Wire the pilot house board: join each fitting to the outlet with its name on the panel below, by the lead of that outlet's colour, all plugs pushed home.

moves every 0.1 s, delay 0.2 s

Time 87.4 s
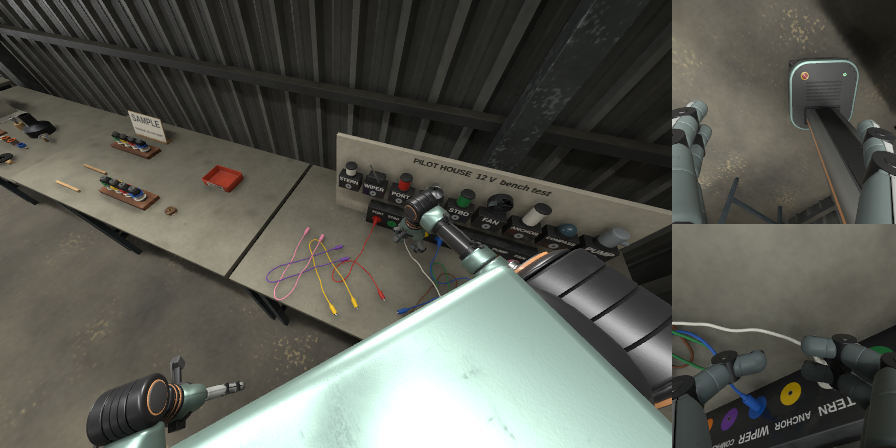C554 R563678359511599509439500579027t500478629i512521630m488521630e594614283 L423667242501600500593499537126t500575645i512426647m488426647e451622169 E474553

B503498432
B503498428
B503499428
B502499428
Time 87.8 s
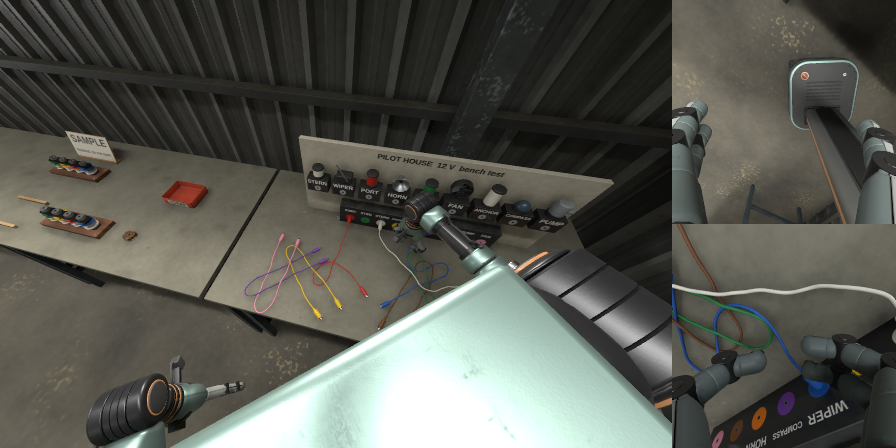C554 R563678358511599509439500579027t500478629i512521630m488521630e594614283 L423667242501600500593499537126t500575645i512426647m488426647e451622169 E474553

B502499435
B502499444
B502499455
B501499470
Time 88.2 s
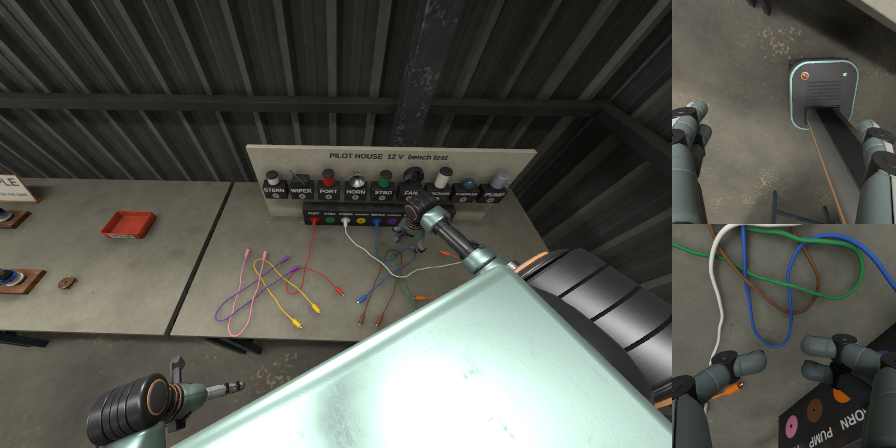C554 R563678358511599509439500579027t500478629i512521630m488521630e594614283 L423667242501600500593499537126t500575645i512426647m488426647e451622169 E474553

B501500485
hold
hold
hold
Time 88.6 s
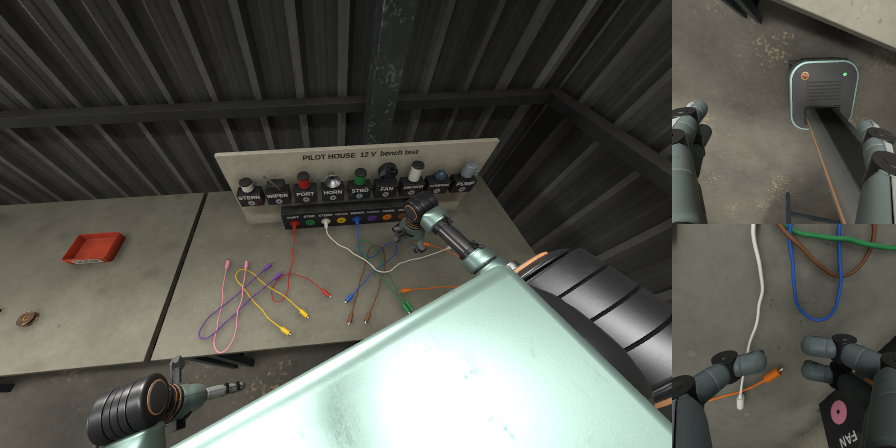C554 R563679358511599509439500579027t500478629i512521630m488521630e594614283 L423667242501600500593499537126t500575645i512426647m488426647e450622169 E474553

hold
hold
R516499502500501500500
R532499505500502500500
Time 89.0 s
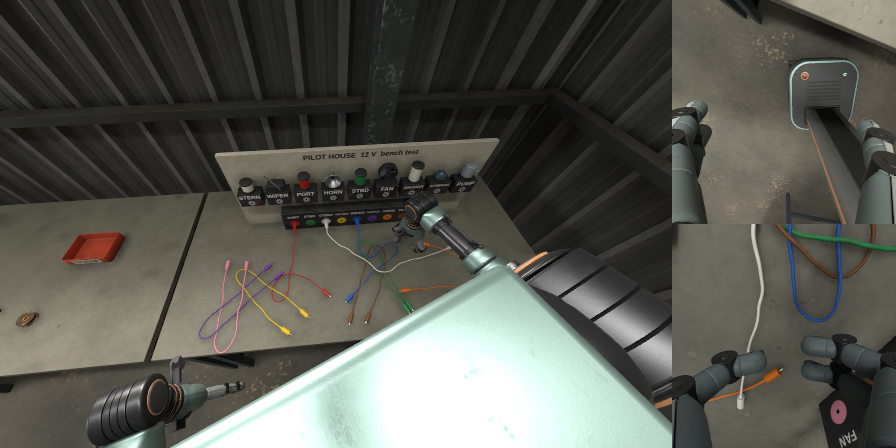C554 R563678358511599509439500579027t500478629i512521630m488521630e594614283 L423667242501600500593499537126t500575645i512426647m488426647e451622169 E474553

R547499507500505500500
R556499509500508500500
R562498510501510500500
R561498510501510499500
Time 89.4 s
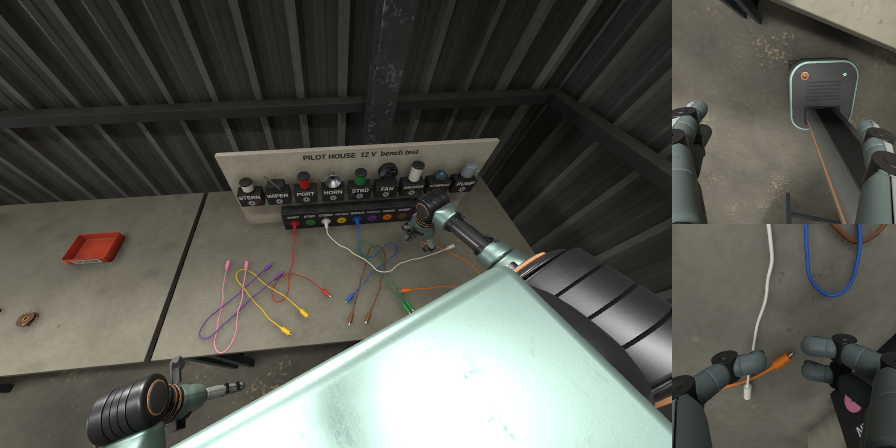C554 R575678361511599508442500582027t500478629i512521630m488521630e602607285 L423667242501600500593499537126t500575645i512426647m488426647e451622169 E474553

R559499510501509499500
R555500509500507500500
R543502507500504500500
R530504505
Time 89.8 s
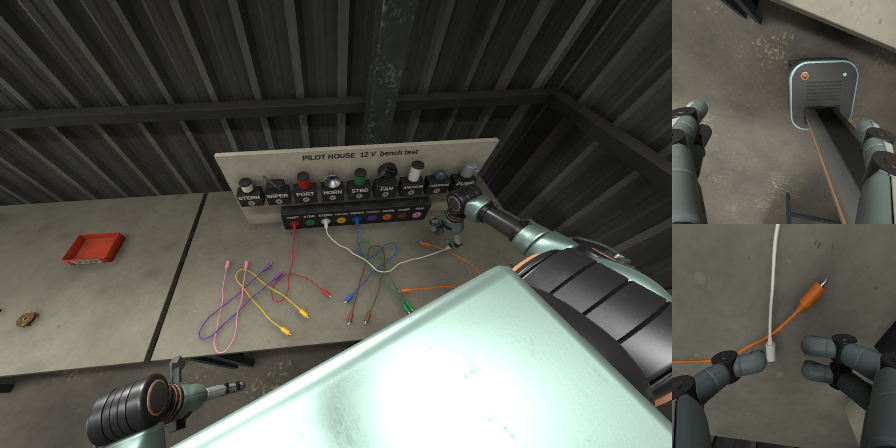C554 R601678366513599507454500589027t500478629i512521630m488521630e611593289 L423667242501600500593499537126t500575645i512426647m488426647e450622169 E474553

R515504501
R505501499
hold
R499498499
